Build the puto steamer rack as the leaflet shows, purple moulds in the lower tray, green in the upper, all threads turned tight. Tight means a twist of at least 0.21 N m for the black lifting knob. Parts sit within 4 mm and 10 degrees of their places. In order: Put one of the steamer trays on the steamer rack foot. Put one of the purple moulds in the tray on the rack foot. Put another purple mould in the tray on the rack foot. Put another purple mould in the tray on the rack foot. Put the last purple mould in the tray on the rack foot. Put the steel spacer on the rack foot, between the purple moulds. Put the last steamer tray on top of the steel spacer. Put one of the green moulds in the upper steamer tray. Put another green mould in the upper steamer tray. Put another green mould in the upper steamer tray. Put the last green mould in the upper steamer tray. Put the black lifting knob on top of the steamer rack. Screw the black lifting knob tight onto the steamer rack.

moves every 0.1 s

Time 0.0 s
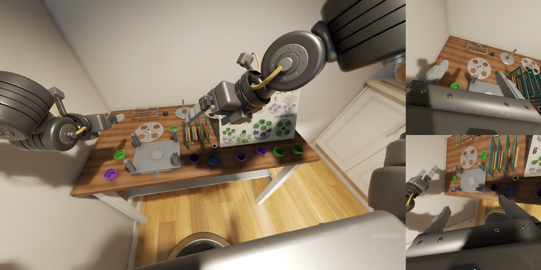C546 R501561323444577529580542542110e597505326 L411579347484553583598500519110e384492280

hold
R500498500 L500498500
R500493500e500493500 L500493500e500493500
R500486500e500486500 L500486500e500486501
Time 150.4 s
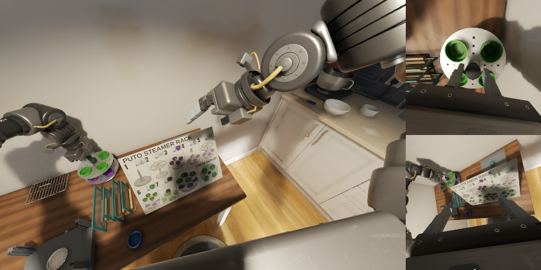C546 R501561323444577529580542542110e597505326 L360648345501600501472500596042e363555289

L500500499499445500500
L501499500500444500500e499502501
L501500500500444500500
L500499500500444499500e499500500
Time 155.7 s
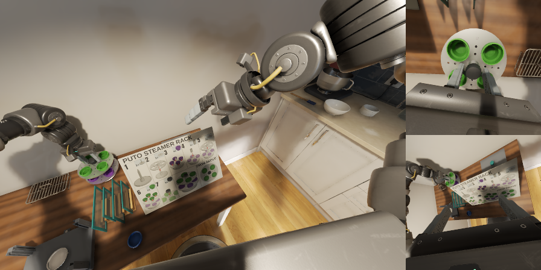C546 R501560323444577529580542542110e597505326 L361648345501600500407501463042e363557288

L500500500500444500500e499505500
L499500499500448500500
L500500499500467500500
hold
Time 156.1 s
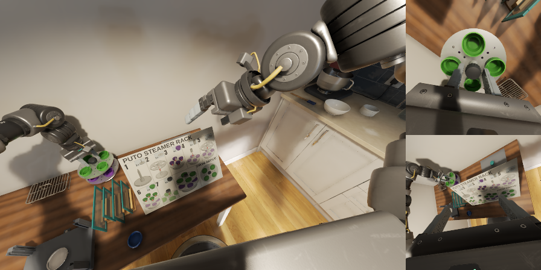C546 R501560323444577529580542542110e597506326 L361648345500600501445501417042e362560288

hold
L500500500500500500479
hold
hold
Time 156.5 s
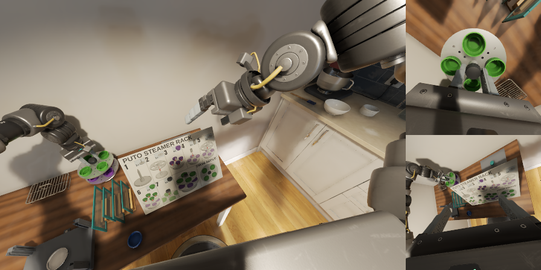C546 R501561323444577529580542542110e597506326 L360648345500600501445501417032e362560288

hold
L500500500500504500500
L500500500500523500500
L500500500500544500500
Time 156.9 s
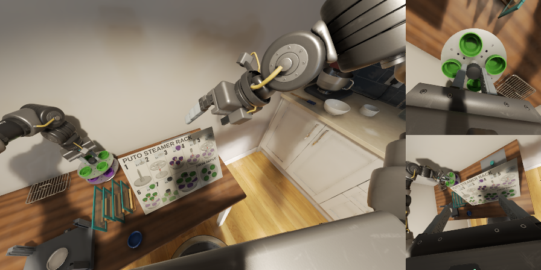C546 R501560323444577529580542542110e597506326 L360648345500600501427501432030e362560288

L500500500500554500500e502489502
L500500500500556500500
L500500500501557500500
L500500500501556500500
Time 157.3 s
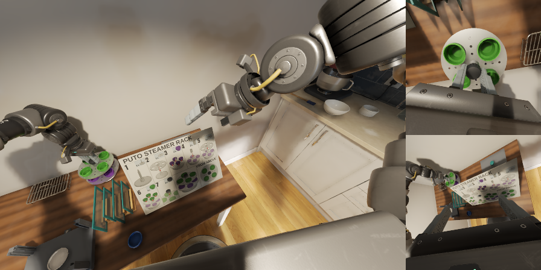C546 R501561323444577529580542542110e596506326 L361649345501600501400501508030e363556289

L500500500501556500500
L500500500501556500500e501489502
L500500500501555500500
L500500500501556500500
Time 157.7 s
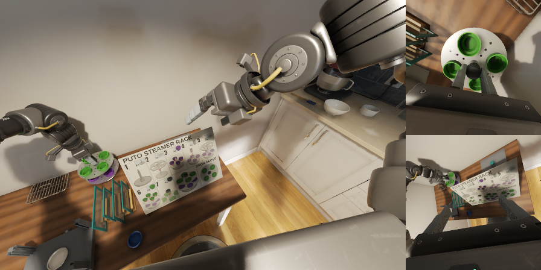C546 R501561323444577529580542542110e596506326 L361648345502600500438501579030e364552290

L500500500501556500500
L500500500501556500500e501500500
L500500500501556500500
L499500500501556500500e499501500
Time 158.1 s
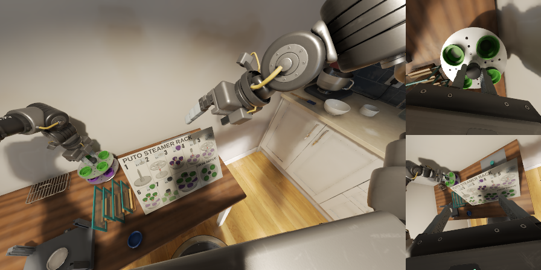C546 R501560323444577529580542542110e597506326 L361648345502600499517501599030e365550291

L499500500501556500500e498503499
L499500500502552500512
L500500500501533500500
hold
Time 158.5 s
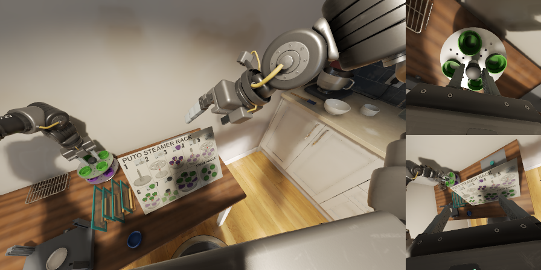C546 R501560323444577529580542542110e597505326 L361648345500600499570501572042e365549291

hold
L500500500501496499500
L500500500501477500500
L500500500500456500500
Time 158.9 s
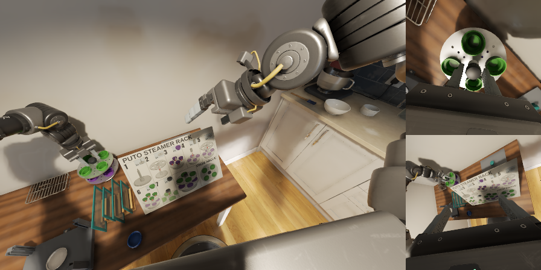C546 R501560323444577529580542542110e597505326 L361648345501600500552500585042e364550290

L500500500500446500500
L500500500500444500500
L500500500499444500500
L500500500499444500500
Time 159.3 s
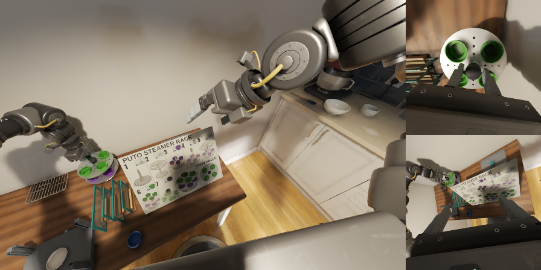C546 R501560323444577529580542542110e597505326 L361648345501600500471500596042e363555289

L500500500500444500500e498507499
L500500500500445500500e499502498
L500500500500445500500
L500500500500444500500e499501501
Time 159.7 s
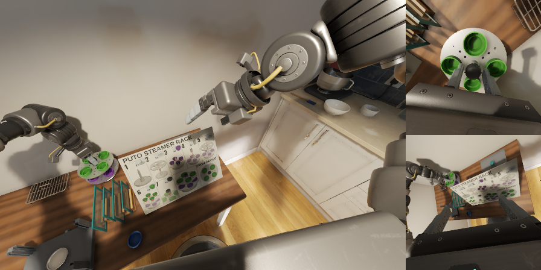C546 R501561323444577529580542542110e597506326 L360648345501600501410500544042e363558288

L500499500500443499500
L501499500499444499500e501499502
L500500499499445500500e501498503
L500500500500445500500e500496501
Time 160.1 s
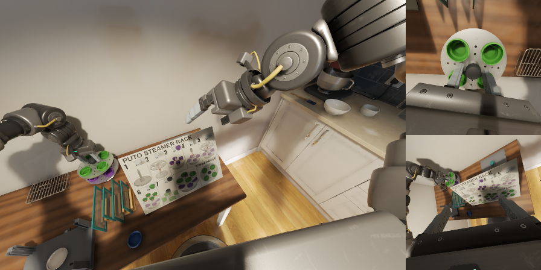C546 R501560323444577529580542542110e597506326 L361648345500600500407500463042e363558288

L500500500500443500500
L500500500500448500500
L500501499500467500500
L500499500500488500500
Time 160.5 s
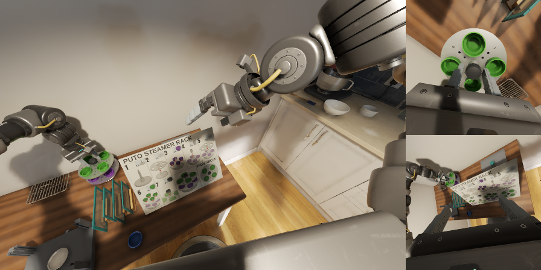C546 R501561323444577529580542542110e597506326 L360649345500600501445501417042e363560288

hold
L501499500500500500479
hold
L500500500
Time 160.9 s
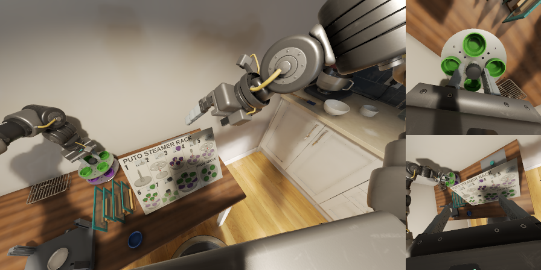C546 R501561323444577529580542542110e596506326 L361649345500600501445500416033e363560288

hold
hold
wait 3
L500500500500524500500
L500501500500547500500
